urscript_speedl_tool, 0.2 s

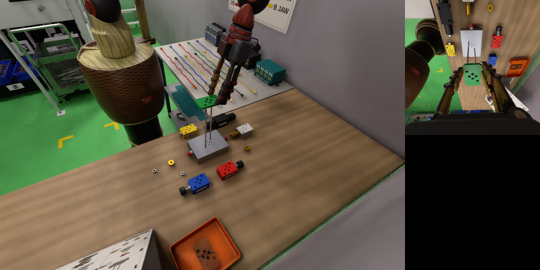R 47 364 512, -29 94 -17, 50 -1 -87, 49. Base. Camera 650, 0 74 67, 100 0 0

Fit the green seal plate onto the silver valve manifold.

speedl(in_tool([0.022, 0.005, 0.051, 0.01, 0.00, 0.02]), a=5)
rq_move(182)
set_base([0.000, 0.000, 0.00])
